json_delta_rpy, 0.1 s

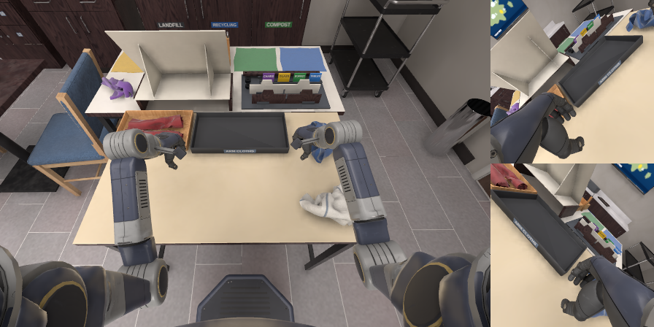R 557 -195 108, 0 1 -100, 97 25 0, 36, tips 15 22 124, 21 72 125, 4 72 126, -12 73 122, -28 75 109. L 503 219 139, 0 0 -100, -98 19 0, 40, tips 15 -19 124, 21 -75 125, 4 -74 125, -13 -75 121, -28 -77 109. Base. Head 0 56. Camera 104 -2 707, 56 0 -83, 0 -100 0

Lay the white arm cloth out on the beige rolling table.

{"base": {"forward": -4.5, "left": -23.1, "turn_left": 0.0}}
